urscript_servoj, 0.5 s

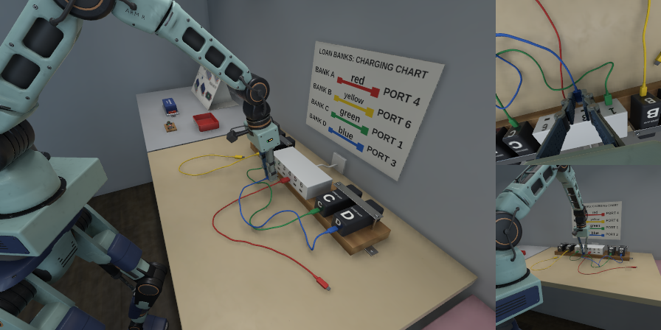R joints -12 42 14 91 -12 36 2, 588 232 918, 18 11 -98, -48 88 1, 16. Torso joints 380. Base. Camera 573 -384 1368, -7 82 -56, 100 7 -3
servoj([-0.2106, 0.7380, 0.2397, 1.5860, -0.2150, 0.6300, 0.0383])
rq_move(226)
set_torso([0.380])
set_base([0.000, 0.000, 0.0000])

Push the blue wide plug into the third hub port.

servoj([-0.2178, 0.7619, 0.2394, 1.5408, -0.2162, 0.6520, 0.0350])
rq_move(239)
